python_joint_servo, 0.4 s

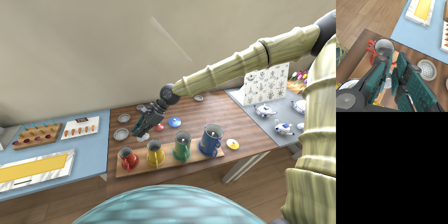R joints 120 29 57 127 -36 -26 -58, 478 124 1013, -27 65 -71, 92 38 0, 11. Torso joints 640. Base. Camera 131 -3 1490, 70 -2 -71, -3 -100 0
arm.servo_j([2.088, 0.508, 0.992, 2.225, -0.621, -0.446, -1.011])
arm.gripper.move(0.011)
torso.move(0.640)
base.move(0.000, 0.000, 0.000)

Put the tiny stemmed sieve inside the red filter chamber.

arm.servo_j([2.034, 0.379, 1.048, 2.207, -0.621, -0.434, -1.036])
arm.gripper.move(0.007)
